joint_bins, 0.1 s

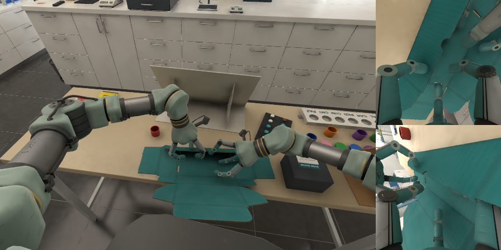R joints 69 32 -97 83 -62 49 -61, 486 3 41, -14 80 -59, -41 -59 -70, 65, tips 0 -41 144, 33 19 144, -36 21 144. L joints 71 32 -83 91 -120 92 -81, 494 101 43, -11 -27 -96, -33 -90 29, 45, tips 0 30 133, 27 -15 132, -26 -15 132. Torso joints 424. Base. Camera 101 19 611, 68 16 -71, 23 -97 0

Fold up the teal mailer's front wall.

128 128 128 128 128 128 128 171 128 128 128 129 129 128 128 128 128 128 128 128 128 128 128 128 54 128 128 128 128 128 128 128 128 128 128 128 128 128
